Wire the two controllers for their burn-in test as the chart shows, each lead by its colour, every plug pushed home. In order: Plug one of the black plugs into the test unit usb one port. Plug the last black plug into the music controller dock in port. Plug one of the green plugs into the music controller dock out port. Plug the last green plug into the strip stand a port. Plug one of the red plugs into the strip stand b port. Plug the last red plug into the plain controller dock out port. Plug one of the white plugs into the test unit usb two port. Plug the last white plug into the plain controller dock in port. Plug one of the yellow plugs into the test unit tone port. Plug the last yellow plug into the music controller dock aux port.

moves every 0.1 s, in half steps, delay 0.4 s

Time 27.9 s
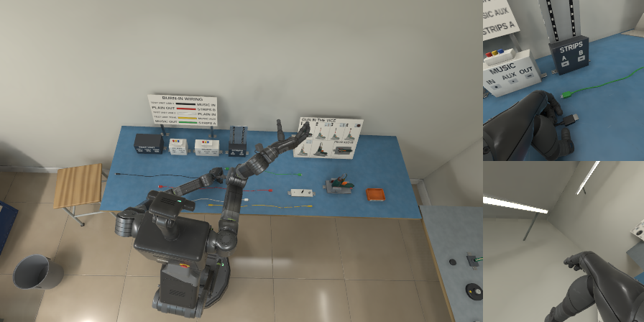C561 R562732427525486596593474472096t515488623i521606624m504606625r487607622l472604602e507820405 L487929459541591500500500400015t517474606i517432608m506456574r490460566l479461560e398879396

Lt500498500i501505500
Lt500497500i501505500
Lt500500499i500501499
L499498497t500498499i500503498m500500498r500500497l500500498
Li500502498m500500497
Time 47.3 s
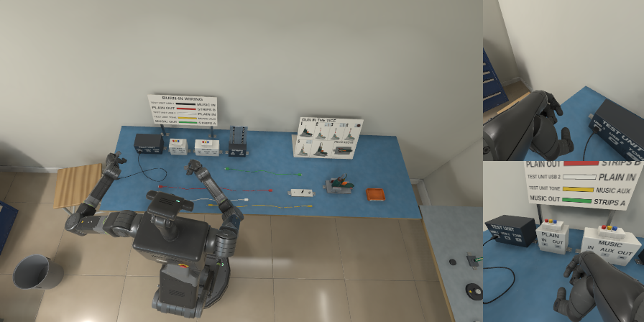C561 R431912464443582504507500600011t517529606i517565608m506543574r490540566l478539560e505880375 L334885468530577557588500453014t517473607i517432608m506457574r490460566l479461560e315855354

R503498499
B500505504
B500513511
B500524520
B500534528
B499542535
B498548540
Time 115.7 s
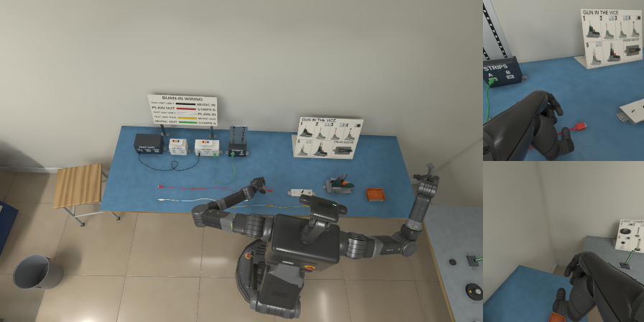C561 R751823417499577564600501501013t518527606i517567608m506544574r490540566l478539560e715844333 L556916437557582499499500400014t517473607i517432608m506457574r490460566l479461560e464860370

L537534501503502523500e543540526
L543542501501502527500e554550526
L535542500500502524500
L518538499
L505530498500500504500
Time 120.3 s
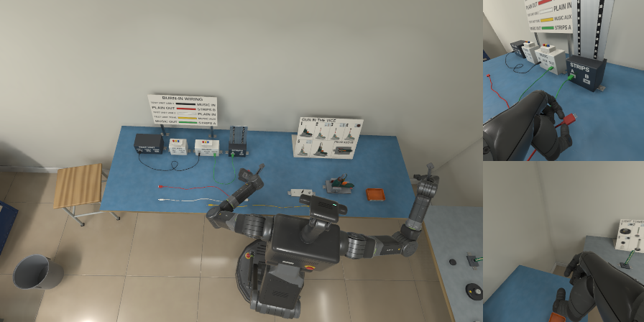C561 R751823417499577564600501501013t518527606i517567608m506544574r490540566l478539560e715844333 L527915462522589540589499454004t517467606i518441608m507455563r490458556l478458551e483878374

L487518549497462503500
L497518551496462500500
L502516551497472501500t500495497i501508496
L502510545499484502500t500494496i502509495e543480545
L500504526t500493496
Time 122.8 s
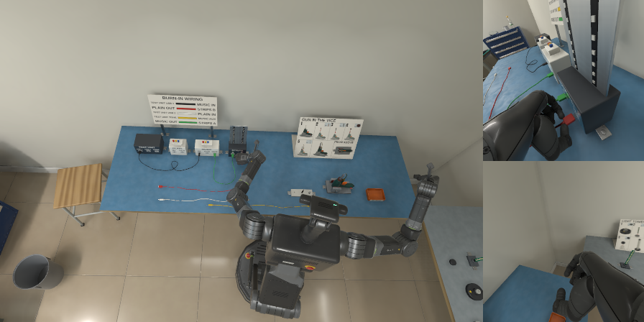C561 R751823417499577564600501501013t518527606i517567608m506544574r490540566l478539560e715844333 L518920491503594535600499492004t517467606i518441608m507455563r489457556l478458551e510873401

L498500490
L498500486t501495497i501507496
L497498488t501498498i501505498
L497498492
hold
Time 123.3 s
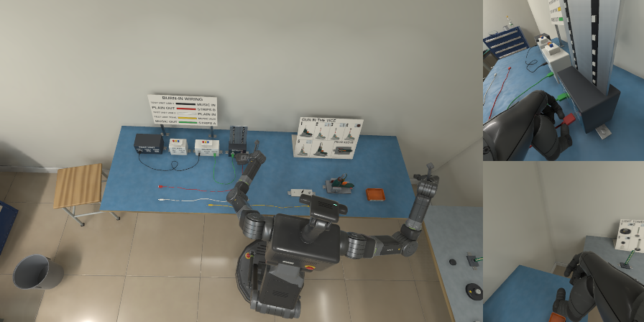C561 R751823417499577564600501501013t518527606i517567608m506544574r490540566l478539560e715844333 L519920491503594535600499492004t518467607i518442608m507455563r489457556l478458551e510873400

Lt499497498
hold
hold
hold
L497498497
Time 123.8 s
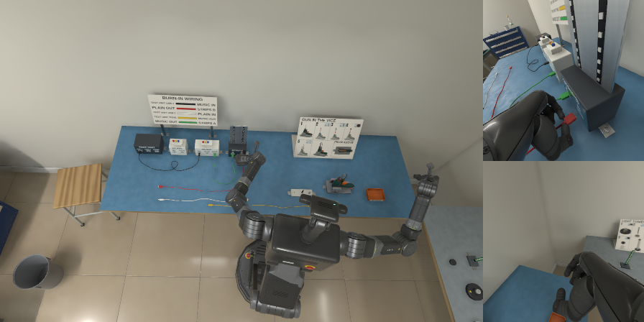C561 R751823417499577564600501501013t518527606i517567608m506544574r490540566l478539560e715844333 L519920489503594535600499492004t519467607i518442608m507455563r489457556l478458551e509874399

hold
hold
hold
L498498504
L500496509
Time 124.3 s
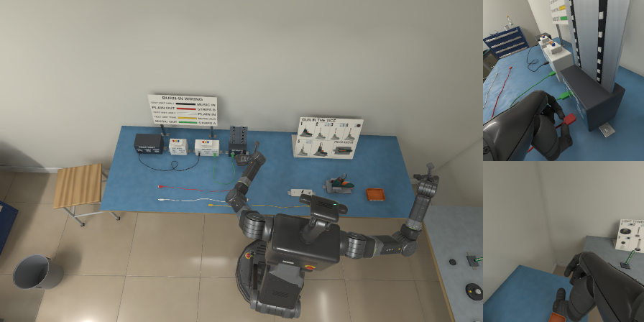C561 R751823417499577564600501501013t518527606i517567608m506544574r490540566l478539560e715844333 L519920489503594535600499492004t518467607i518442608m507455563r489457556l478458551e509874399

L501496512
L499498508
L498498505
L499496506500500500500
Li501505497
Lt501496497i501506496
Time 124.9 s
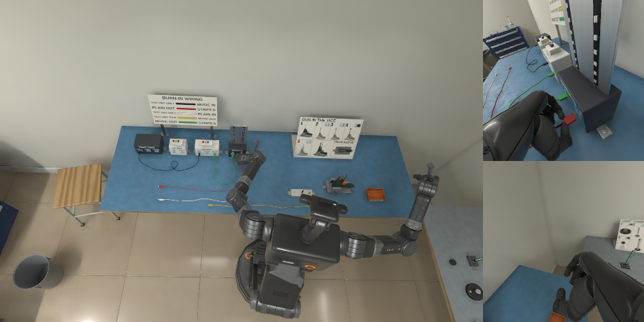C561 R751823417499577564600501501013t518527606i517567608m506544574r490540566l478539560e715844333 L519920491503594535600499492004t518467607i518442608m507455563r489457556l478458551e510874400

Lt501495497i501507496
L497500501t502494496i502508495
Lt502491495i502511494
Lt503484490i504517489m500500501r500501501
Lt503481488i504519487
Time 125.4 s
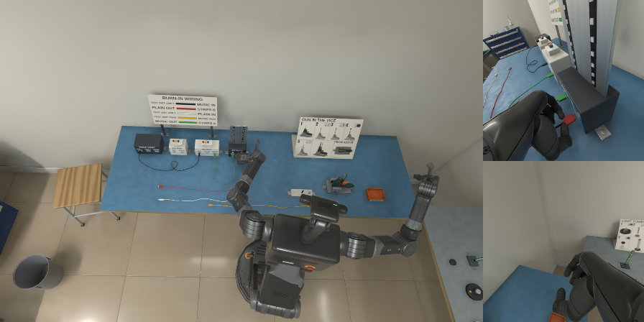C561 R751823417499577564600501501013t518527606i517567608m506544574r490540566l478539560e715844333 L519919492503594535600500492004t517467607i518442608m507455563r489457556l478458551e511873401

L497498503500502500500t503480488i505521487
L497498503500504500500m500500499r500499499
L498498504500504500500
L498500505500506500500t504479487
L497498507501508498500
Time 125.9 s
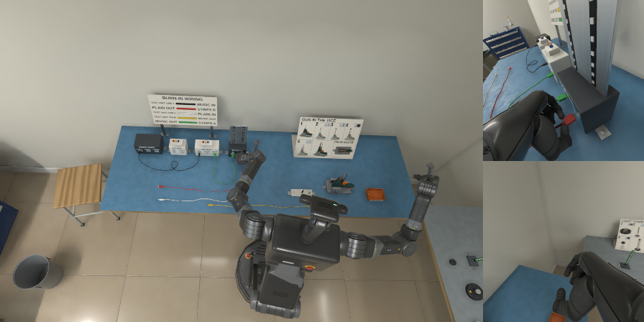C561 R751823417499577564600501501013t518527606i517567608m506544574r490540566l478539560e715844333 L519919492503594535600500492004t517467607i518442608m507455564r490458557l478458551e510873401

L499498508501508498500
L498500510503506499500
L499500513
L499500513504502500500
L500500515504500500500
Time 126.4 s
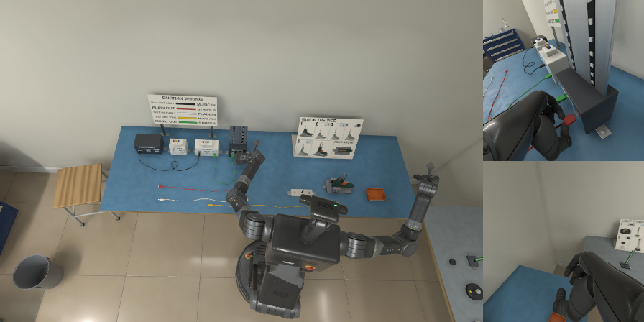C561 R751823417499577564600501501013t518527606i517567608m506544574r490540566l478539560e715844333 L518919492505594534599499487004t517467607i518442609m507455563r490457556l478458551e509873400

L499500517504500500500
L501498518504500500500
hold
hold
hold
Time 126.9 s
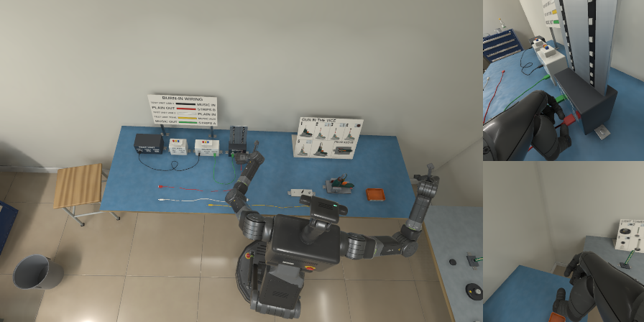C561 R751823417499577564600501501013t518527606i517567608m506544574r490540566l478539560e714844333 L518920493505593536599500485004t516467607i518442609m507455563r490457556l478458551e508873399

L499498506t505481488i505519487
L499498502t505483490i504517489
L497498497500502500500t504485491i503515490
L499498493t504487492i503514491
L499498493t504488493i503513492
L500498496498500499500t502492495i501509494l500500499
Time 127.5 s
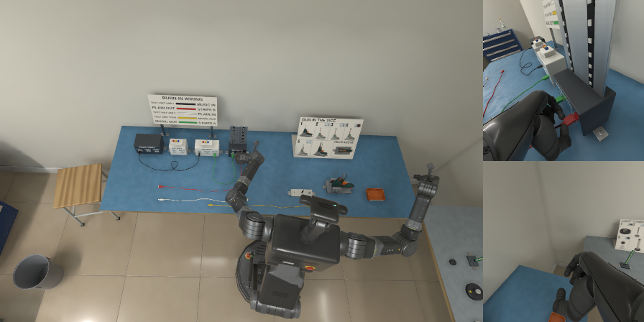C561 R751823417499577564600501501013t518527606i517567608m506544574r490540566l478539560e715844333 L518920493505592538599500485004t516467607i518442609m507455563r490457556l478458551e509874399

Lt502491495i502509494
Lt500495497i501506497
Lt500494496i501507496
R487498499500496500500 Lt500497498i501504498
R460498498502484501500 Lt500499500i500501500
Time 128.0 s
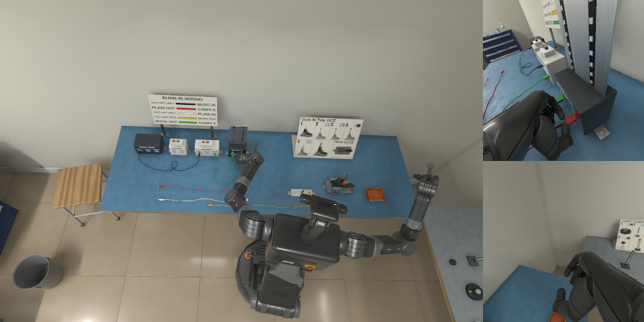C561 R751823417499577564600501501013t518527606i517567608m506544574r490540566l478539560e715844333 L518920493506593537599500485004t519467607i518443609m507455563r490457556l478458551e507874399

R430500495503472499500 Lt500501500i500499500
R411502494503464499500 Lt500502500i500498500
R405502493503460499500 L496498498t500503500i500498500
R406502496504460502500 Lt500503500i500497500
R406502496504460502500 L497488497t499506500i499492499m500501503r500501502l500501501
R403502497503460499500 L498466486t499504500m500501506r500504504l500501503e480496496
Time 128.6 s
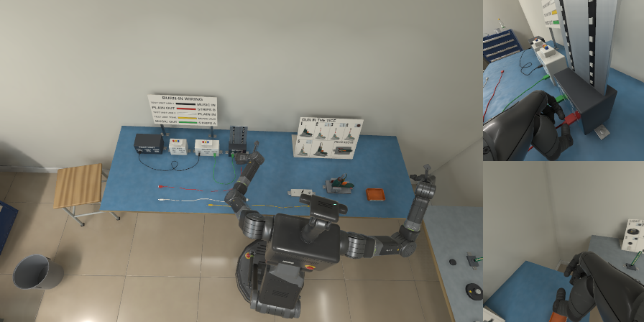C561 R743824417492576564599501511013t518527606i517567608m506544574r490540566l478539560e713847332 L518920492506593537599500485004t519467607i518442609m507455563r490457556l478458550e508874399

R403502497503460499500 L496442470503502499500r500501505l501502506e463498486
R403502497501460498500 L491430450508510497500m500500506r500501503l501501504e439504465
R404502495497460497500 L485430439511518494500m500500506r500499504e420506448
R403500497495460496500e505492502 L469436436516526494500t499499500r500499503l500500502
R402500499493460495500e517472490 L453440438518528493500r500499503
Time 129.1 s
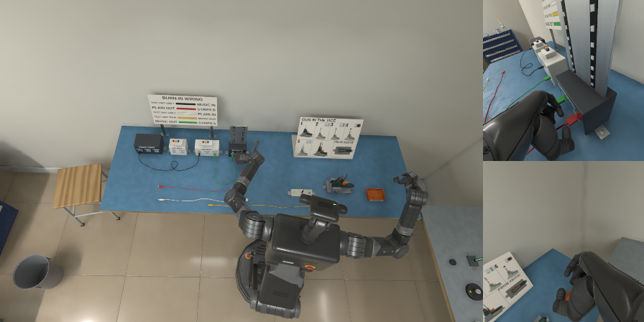C561 R719825416471574560589499545013t518527606i517567608m506544574r490540566l478539560e709855333 L518917491506593537599500484014t518474607i518434608m507456565r490458558l478459552e506874398

R402500499493460495500e516470494 L440444443519530491500r500500502
R405502498493460495500 L436448448517530490500l501500502
R406502500495462496500 L431452452517530492500r500501501
R411502503496464494500 L435456458516526494500r500501501
R423500501495468496500 L445462467516522494500l500500501
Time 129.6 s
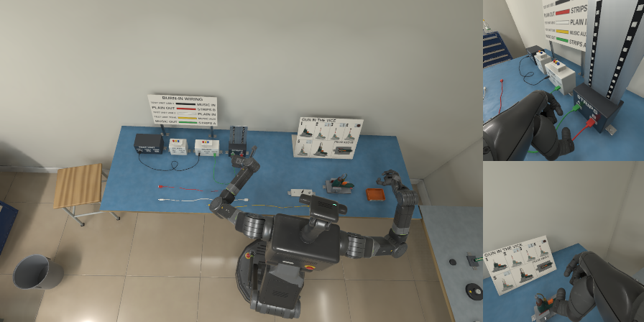C561 R693826415454577544568498573013t518527606i517567608m506544574r490540566l478539560e710855333 L513900477516587546595499468014t517473607i517433608m507456573r490458563l478460557e484873384

R443500501497476497500 L462472477511518494500r500501501
R471500501498488499500 L481484487505510498500
R493500501
hold
R504500502500500500500
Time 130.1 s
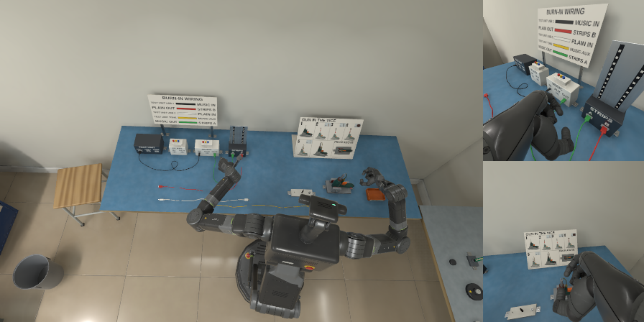C561 R671827414448581526543499590013t518527606i517567608m506544574r490540566l478539560e711850339 L499888466533579552585499447014t517473607i517433608m507456574r490459565l479461559e459856361

hold
hold
R502500501
L501500503
hold
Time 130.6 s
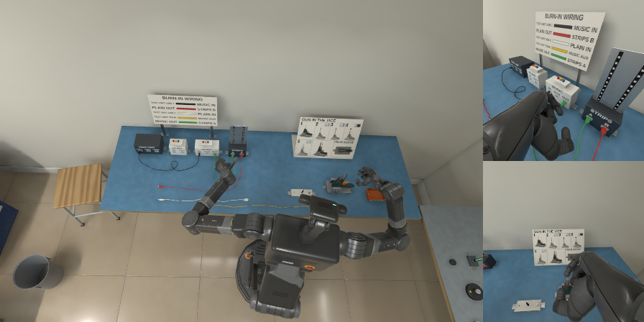C561 R665827414446582520535500594013t518527606i517567608m506544574r490540566l478539560e711850341 L496885464537577552581500442014t517473607i517433608m507456574r490460566l478461559e455851358

hold
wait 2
B500503501
B500507502
B500512502
B500517503
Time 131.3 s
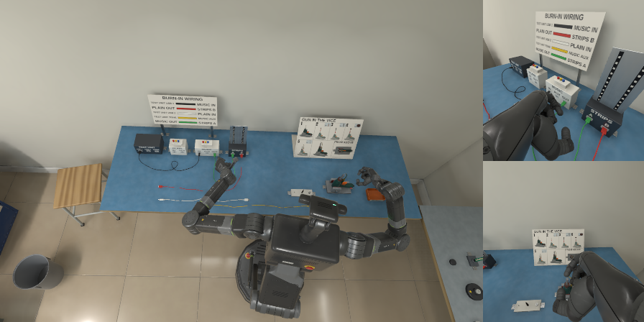C561 R665827414447582520535500594013t518527606i517567608m506544574r490540566l478539560e711850340 L495885464537577553582500442014t517473607i517433608m507456574r490460566l478461559e456852358

B500522505
B500526506
B500530506
R499498502 B500534507
B499538509
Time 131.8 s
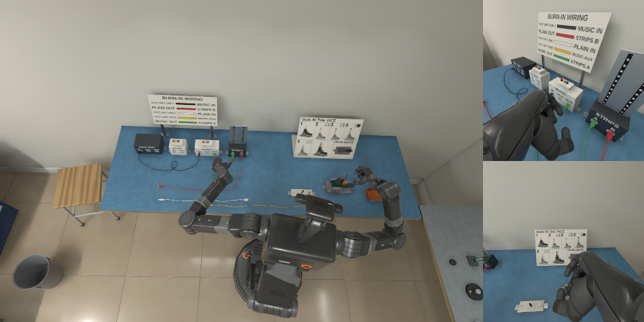C561 R660828416446582520535500594013t518527606i517567608m506544574r490540566l478539560e706850342 L489885465536577553582500443014t517473607i517433608m507456574r490460566l478461559e451852358

B499542510
B499545510
B500549510
B500552511
B499556512
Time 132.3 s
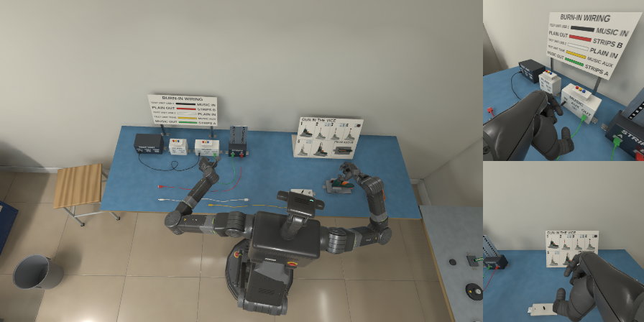C561 R640828421446582518532500595013t518527606i517567608m506544574r490540566l478539560e690850348 L468885465535577554584500445014t517473607i517433608m507456574r490460566l478461559e434852357

B499558513
B499560513
B499563514
B499565514
B499567515
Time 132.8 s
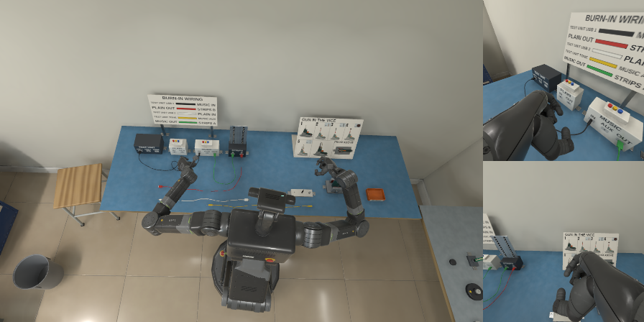C561 R612828427445582516528500596013t518527606i517567608m506544574r490540566l478539560e662850357 L439885465533577555586500448014t517473607i517433608m507456574r490460566l478461559e407852356

B499569515
L498500499 B499569515
B499570515
B499570515
B499571516
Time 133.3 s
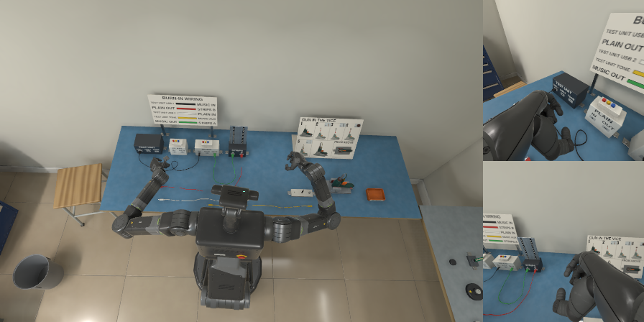C561 R569827434444582513523500597013t518527606i517567608m506544574r490540566l478539560e628850366 L394885462530577557588500453014t517473607i517433608m507456574r490460566l478461559e372852352

B499571516
B499570515
B499570515
B499569515
B499568515
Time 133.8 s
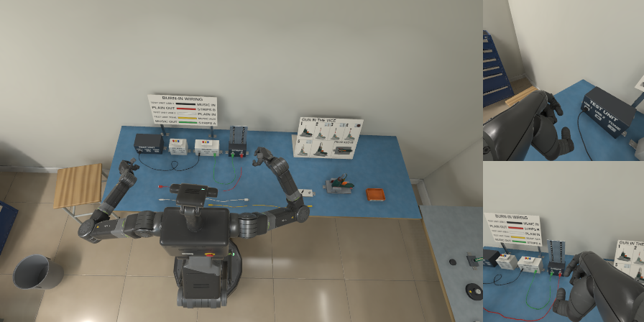C561 R530827439444582510518500598013t518527606i517567608m506544574r490540566l478539560e588850374 L354886457527577558591500458014t517473607i517433608m507456574r490460566l478461559e334852345

B499565514
B499564514
B499563514
B499560513
B499557512
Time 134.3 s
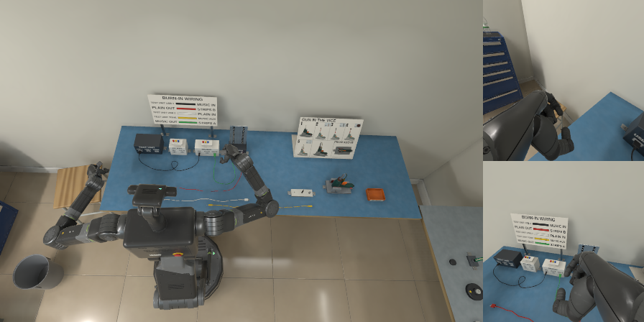C561 R483827441443582507512500599013t518527606i517567608m506544574r490540566l478539560e549850380 L306886449523577560593500464014t517473607i517433608m507456574r490460566l478461559e297852337

B499555512
B499551512
B499548511
B500544509
B500541508
